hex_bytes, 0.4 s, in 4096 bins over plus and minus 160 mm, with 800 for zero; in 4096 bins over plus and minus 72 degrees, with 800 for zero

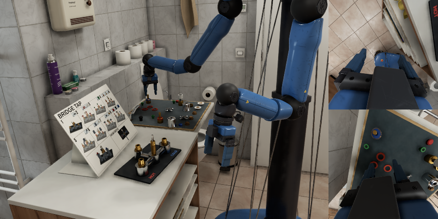R -126 582 1846, -3 99 14, 98 0 21, 52. L 147 537 923, -18 98 -9, -44 0 90, 94. Base. Camera 1564, -2 36 93, 100 7 0

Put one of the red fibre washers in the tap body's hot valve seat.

7D476F8007EA8278A471C800800800800800800000800800800
